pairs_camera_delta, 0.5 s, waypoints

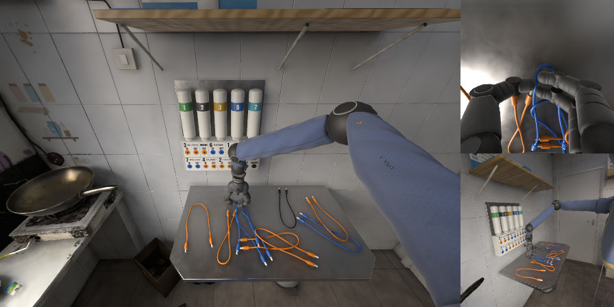R 42 289 966, 0 85 52, 100 3 -5, 1, tips 0 -15 158, 15 9 160, -15 8 160. Base. Head 7 31. Camera 772, 0 -86 -52

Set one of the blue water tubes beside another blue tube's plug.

position x=+8 y=-130 z=-131 rotation rx=-0.1 ry=+0.0 rz=+0.0 grip=-1 thumb thumb_x=+0 thumb_y=+3 thumb_z=-1 index index_x=+0 index_y=-3 index_z=-2 middle middle_x=+0 middle_y=-3 middle_z=-2 | base forward=+0 left=+0 turn_left=+0.0 | head pan=-0.1 tilt=+0.1
